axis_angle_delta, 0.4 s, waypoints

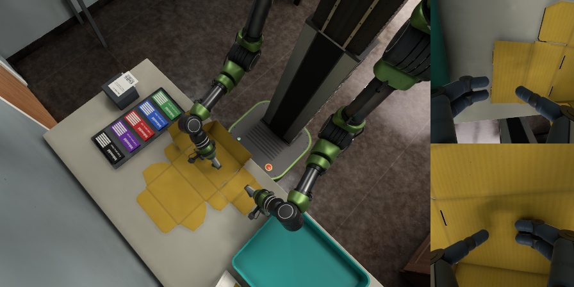R 504 -45 807, 4 19 -98, 1 -98 -19, 39, tips 0 -29 129, 12 27 131, -12 27 130. L 485 208 838, 0 -17 -98, 0 -98 17, 39, tips 0 29 129, 12 -28 131, -12 -28 130. Base. Camera 712 186 1943, -24 -23 -94, -72 69 2

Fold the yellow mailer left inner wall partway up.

right position: -0.1 0.1 -1.1; rotation: 0.95 0.08 0.30 1.0; gripper: 4.6; thumb: 0.0 0.1 0.0; index: 0.0 0.8 0.3; middle: 0.0 0.9 0.7
left position: 0.2 -0.5 -3.6; rotation: 0.05 0.97 -0.23 0.1; gripper: 4.0; thumb: 0.0 -0.1 0.0; index: 0.0 -0.1 0.0; middle: 0.0 -0.1 0.0
base: 0.0 0.0 0.0
